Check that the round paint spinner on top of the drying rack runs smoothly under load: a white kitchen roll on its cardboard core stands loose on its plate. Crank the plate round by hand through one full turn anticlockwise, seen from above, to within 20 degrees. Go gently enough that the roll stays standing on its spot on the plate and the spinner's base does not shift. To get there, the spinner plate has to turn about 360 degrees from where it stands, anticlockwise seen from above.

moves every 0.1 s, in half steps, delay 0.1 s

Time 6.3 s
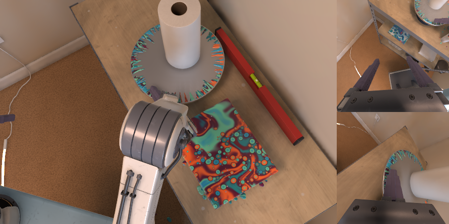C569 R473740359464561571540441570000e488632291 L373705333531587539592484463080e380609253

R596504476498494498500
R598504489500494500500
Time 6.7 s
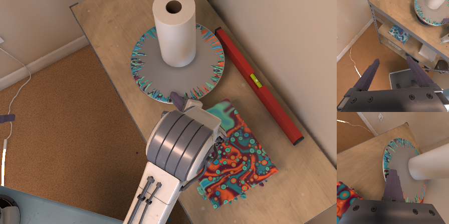C569 R489740355461561569536441572000e499634287 L373705333531587539592484463080e380609253

R594504524502496500500
R590504536504496501500
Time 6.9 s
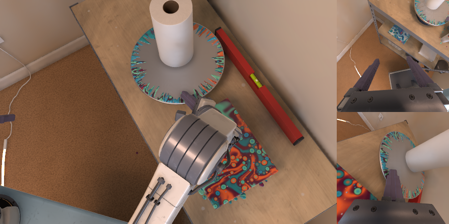C569 R495740356460561569536441573000e501635287 L373705333531587539592484463080e380609253

R585504547
R579504557504498503500
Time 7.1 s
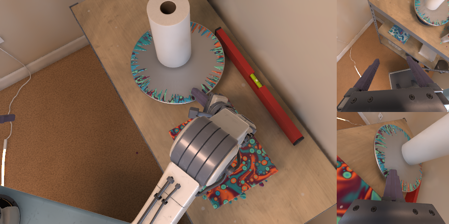C569 R505740360459560569535440572000e507640288 L373705333531587539592484463080e380609253

R570504566504500503500
R561504575504500503500
